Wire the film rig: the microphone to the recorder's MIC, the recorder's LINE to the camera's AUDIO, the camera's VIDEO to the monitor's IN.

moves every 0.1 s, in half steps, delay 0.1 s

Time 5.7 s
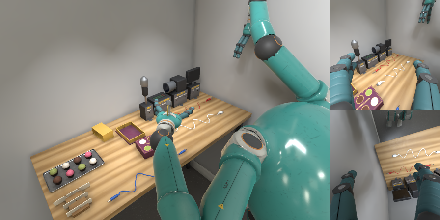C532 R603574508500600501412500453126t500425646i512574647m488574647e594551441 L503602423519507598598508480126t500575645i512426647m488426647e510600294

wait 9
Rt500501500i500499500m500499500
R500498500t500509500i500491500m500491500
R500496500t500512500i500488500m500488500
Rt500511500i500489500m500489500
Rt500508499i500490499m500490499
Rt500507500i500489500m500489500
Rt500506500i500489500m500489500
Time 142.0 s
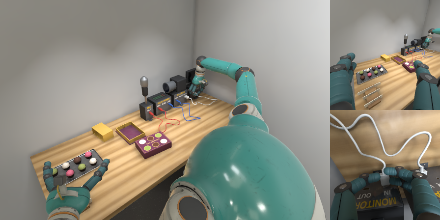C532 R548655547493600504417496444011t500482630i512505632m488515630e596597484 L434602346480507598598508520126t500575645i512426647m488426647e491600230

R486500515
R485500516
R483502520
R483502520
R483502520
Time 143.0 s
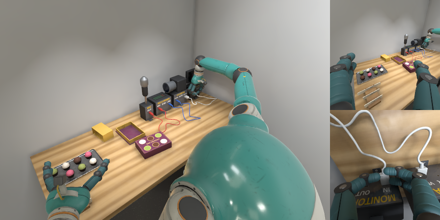C532 R546654548493600504418497444011t500482630i512505631m488515630e593598485 L434602346480507598598508520126t500575645i512426647m488426647e491600230

hold
hold
R494502505
R495502504502500501500
R497502500
hold
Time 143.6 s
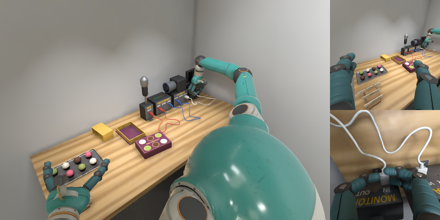C532 R546654548493600505418497443011t500482630i512505631m488515630e594598485 L434602346480507598598508520126t500575645i512426647m488426647e491600230

hold
hold
R498502499
hold
R501502498
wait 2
R499502502t500516490i500488492m500489494
R496502502t500508495i500500496m500496497
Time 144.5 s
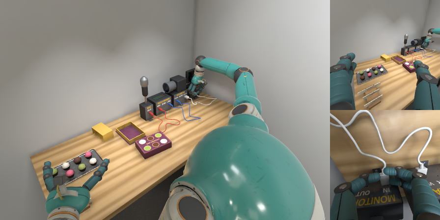C532 R547654548492600505418496443010t500482630i512505631m488515630e595598485 L434602346480507598598508520126t500575645i512426647m488426647e491600230

Rt500498500i500512499m500504500
R498500503t500494501i500514499m500507500
R497498500t500493501i500517500m500507500
R500496497t500498500i500512501m500502501
R504488498t500494500i500510500m500507500
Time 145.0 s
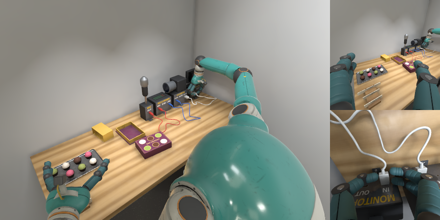C532 R546654548492600505418496443026t500477631i512519630m488521630e594598485 L434602346480507598598508520126t500575645i512426647m488426647e491600230

R506476495
R520458477502500501500t500496499i500503500m500505500
R535446457504500501500m500501500
R544454445517500500500
R542468441530502500500
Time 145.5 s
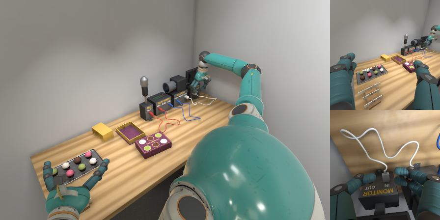C532 R552645542492599509417499444036t500473629i512526630m488526630e602592481 L434602346480507598598508520126t500575645i512426647m488426647e491600230

R536476442541502499500
R527478445551502499500
R521474443556500499500e557436411
R519468439553500500500e547448415
R513470447537500501500
